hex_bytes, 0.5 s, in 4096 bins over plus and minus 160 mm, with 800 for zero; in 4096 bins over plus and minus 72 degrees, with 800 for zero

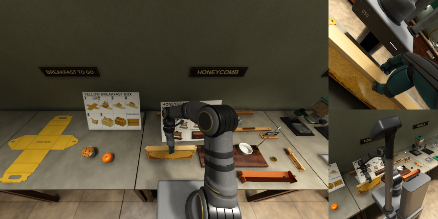R 39 642 322, 0 100 -1, 0 -1 -100, 22, tips 13 23 104, 20 57 105, 6 58 105. Base. Head 0 45. Camera 785, 0 71 71, 100 0 0

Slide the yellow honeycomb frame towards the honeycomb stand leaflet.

803793803800800800EA27FF7E580E7FE80C802800810805800800800800800
